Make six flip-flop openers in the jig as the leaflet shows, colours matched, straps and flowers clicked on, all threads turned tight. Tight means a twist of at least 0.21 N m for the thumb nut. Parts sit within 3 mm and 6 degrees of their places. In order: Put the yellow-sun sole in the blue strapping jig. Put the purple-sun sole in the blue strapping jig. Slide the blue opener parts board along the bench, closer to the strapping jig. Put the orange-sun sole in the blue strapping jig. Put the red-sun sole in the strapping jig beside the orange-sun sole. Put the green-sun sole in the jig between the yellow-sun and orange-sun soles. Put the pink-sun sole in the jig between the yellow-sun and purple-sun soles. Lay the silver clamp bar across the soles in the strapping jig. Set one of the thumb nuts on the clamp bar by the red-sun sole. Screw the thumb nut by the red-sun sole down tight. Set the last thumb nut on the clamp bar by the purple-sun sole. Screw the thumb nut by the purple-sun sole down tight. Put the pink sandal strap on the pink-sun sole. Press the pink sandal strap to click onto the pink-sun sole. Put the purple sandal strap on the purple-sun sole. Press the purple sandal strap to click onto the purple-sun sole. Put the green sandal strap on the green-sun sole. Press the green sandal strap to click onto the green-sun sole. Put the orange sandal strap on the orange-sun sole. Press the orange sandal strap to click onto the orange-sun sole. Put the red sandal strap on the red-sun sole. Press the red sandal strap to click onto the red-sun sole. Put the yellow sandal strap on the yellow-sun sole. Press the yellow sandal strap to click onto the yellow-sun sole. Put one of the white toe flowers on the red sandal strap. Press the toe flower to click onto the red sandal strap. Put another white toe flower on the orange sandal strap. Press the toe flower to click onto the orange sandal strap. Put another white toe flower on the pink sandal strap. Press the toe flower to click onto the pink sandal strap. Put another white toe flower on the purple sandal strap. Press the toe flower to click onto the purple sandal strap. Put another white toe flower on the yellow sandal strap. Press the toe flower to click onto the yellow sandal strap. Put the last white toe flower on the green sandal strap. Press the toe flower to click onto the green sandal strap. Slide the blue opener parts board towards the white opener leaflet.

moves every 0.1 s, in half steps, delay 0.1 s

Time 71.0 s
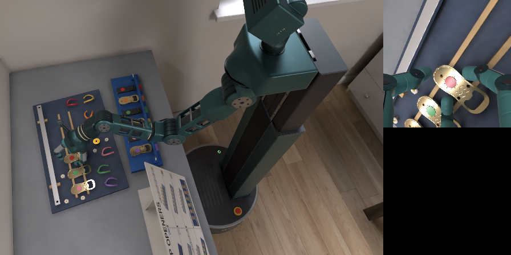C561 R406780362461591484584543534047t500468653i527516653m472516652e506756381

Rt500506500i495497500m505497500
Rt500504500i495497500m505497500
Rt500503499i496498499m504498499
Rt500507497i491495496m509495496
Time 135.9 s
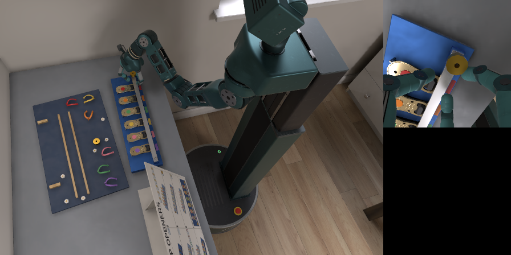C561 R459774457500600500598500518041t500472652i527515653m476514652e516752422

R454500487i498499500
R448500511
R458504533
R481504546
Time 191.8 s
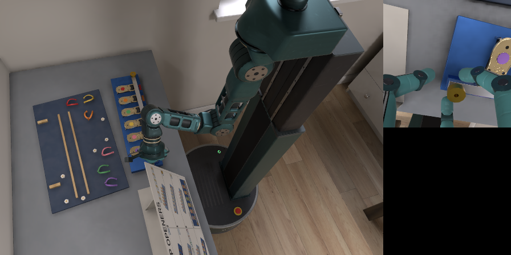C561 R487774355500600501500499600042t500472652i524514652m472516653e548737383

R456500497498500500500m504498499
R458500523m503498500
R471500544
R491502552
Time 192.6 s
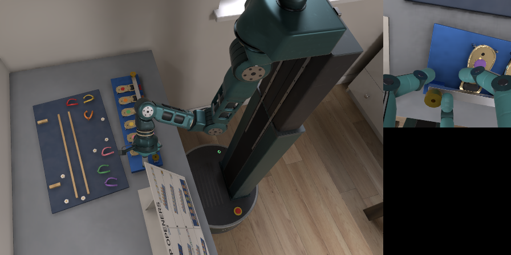C561 R482774363500600500500500600038t500472652i524514652m477513652e543737384

R533500456m497502501
R513500446
R487500454m504498499
R466500472m505497498
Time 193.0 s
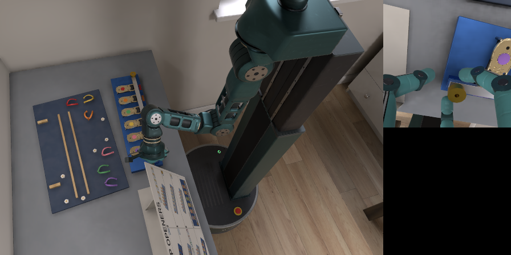C561 R487774355500600500500500600042t500472652i524514652m472516654e549737383

R456500499
R458500521
R471500542
R491502550m498501501
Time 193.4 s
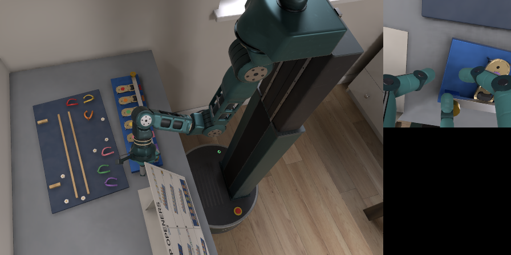C561 R478773355500600500500500600037t500472652i524514652m478513651e541736382

R515502544m496502502
R534502528m495503502
R544502505
R544502481m494503502
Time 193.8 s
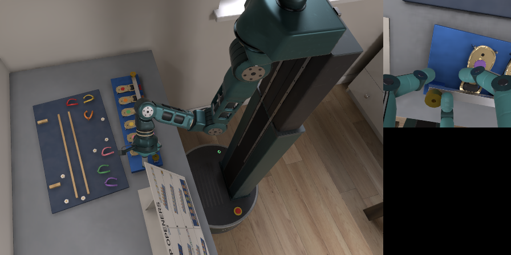C561 R481774363500600500500500600037t500472652i524514652m479512651e543737384

R534502458m494503502
R515502444
R487500452m503498499
R466500472m504498499
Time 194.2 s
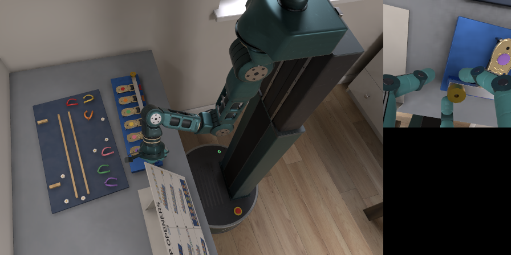C561 R487774355500600500500500600043t500472652i524514652m471517654e549737383

R456500499m504498499
R460500522
R471500542
R491502552
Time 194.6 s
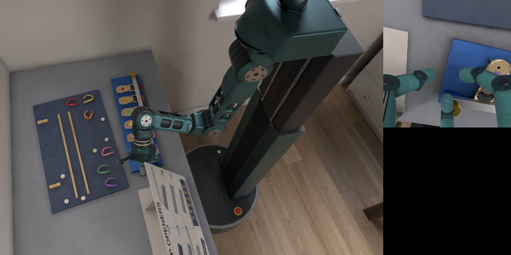C561 R479774355500600500500500600037t500472652i524514652m478513652e541736382

R513502546
R534502530
R544502505m496502501
R544502481
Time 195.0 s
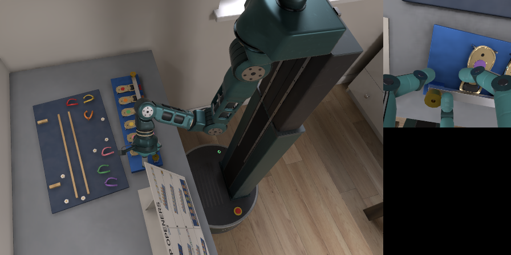C561 R481774363500600500500500600037t500472652i524514652m479512652e543737384

R532500456m495503501
R515502444
R487500452m503498499
R466500472m505497499
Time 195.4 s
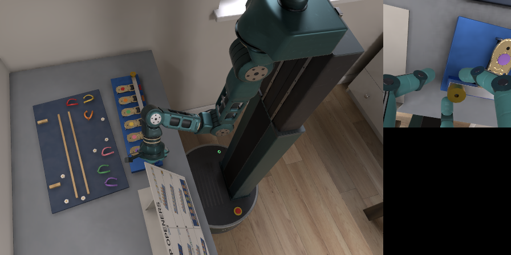C561 R487774355500600500500500600043t500472652i524514652m471517653e548737383

R458500499
R460500524m503498500
R471500544m502499500
R489502552
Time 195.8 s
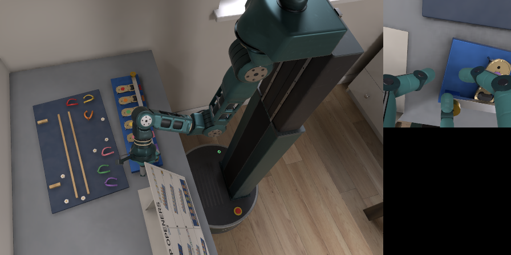C561 R479774355500600500500500600037t500472652i524514652m478513651e541736382

R513504544
R534502528m496502501
R544500503
R546500485m496502501
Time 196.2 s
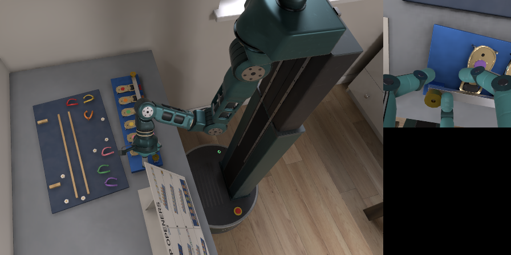C561 R481774363500600500500500600037t500472652i524514652m479512652e543737384

R542502484m495503501
R534500492
R518500500
Rm501499500
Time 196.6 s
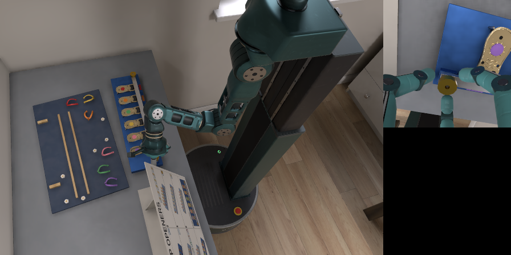C561 R489774361500600500500500600041t500472652i524514652m474515653e551738384

Rm502499500
hold
R498500496
R492500474
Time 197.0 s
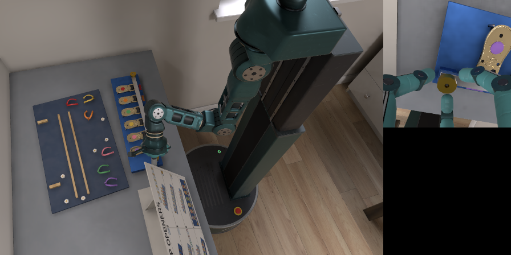C561 R489774362500600500500500600039t500472652i524514652m475514653e551738384

R483500454
R471500456
R460500472
R454500497m504498499
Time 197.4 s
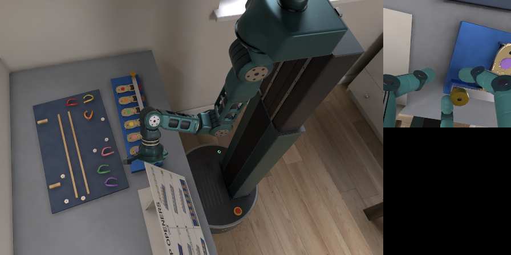C561 R485774354500600500500500600042t500472652i524514652m472516654e547737383

R456500521
R467500544m504498498
R487502554
R513502546m498501501
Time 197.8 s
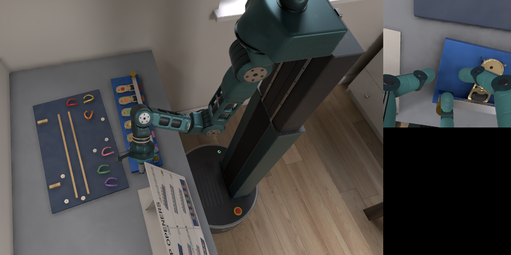C561 R478774358500600500500500600037t500472652i524514652m479512651e540736382

R534500528m498501501
R544500501m498501501
R542500478
R528500458
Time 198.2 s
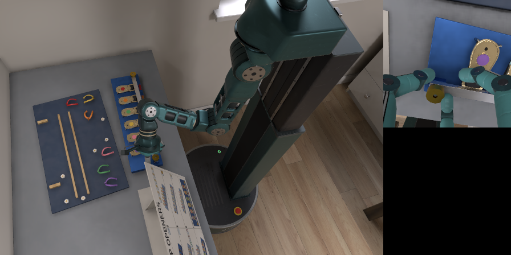C561 R484774363500600500500500600040t500472652i524514652m475515653e546737384

R511502448
R485500454
R466500470m506497498
R454500497m506497498
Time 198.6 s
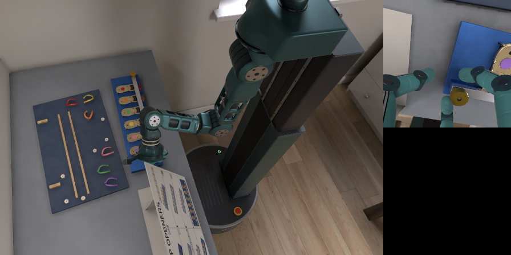C561 R485774354500600500500500600042t500472652i524514652m472516653e547737383

R454500521m507496498
R465500544
R487502552
R511500544m498501501
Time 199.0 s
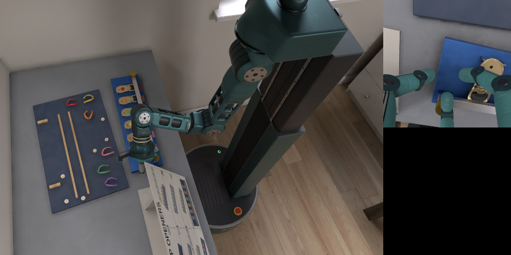C561 R478774359500600500500500600035t500472652i524514652m481511650e541736382

R532500526m497502501
R542500500m497502501
R540500478m497502501
R530500458m497502501
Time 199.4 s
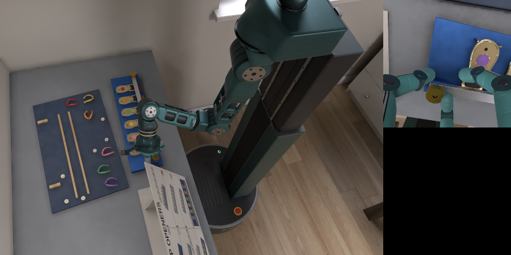C561 R484774363499600500500500600039t500472652i524514652m476514652e546737384

R513500446
R487500452m504498499
R464500468m506497499
R454500497m505497499
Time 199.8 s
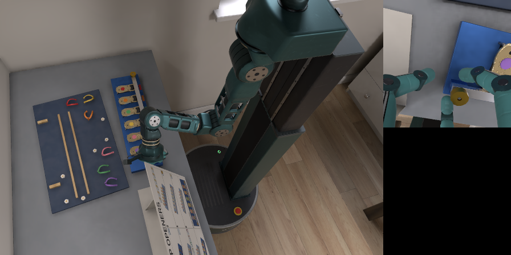C561 R485774354500600500500500600042t500472652i524514652m472516653e548737383

R456500521m506497498
R467500544m505497499
R487502552m500500501
R511502544m498501501
